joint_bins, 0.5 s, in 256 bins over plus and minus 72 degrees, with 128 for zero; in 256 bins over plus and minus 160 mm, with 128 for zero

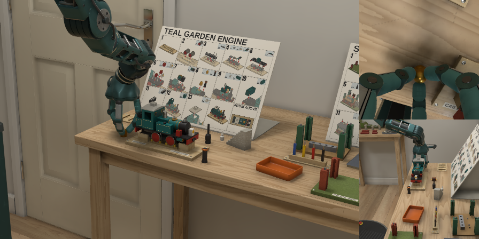R joints -15 28 39 44 -66 83, 483 178 824, 0 0 -100, 6 -100 0, 13, tips 0 -14 153, 14 8 152, -12 7 153. Torso joints 837. Base. Camera -600 -1058 1433, 69 64 -33, 69 -73 2

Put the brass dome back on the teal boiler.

128 124 142 125 121 135 0 128 128 128 129 128 129 127 128 129 128 128 128 128
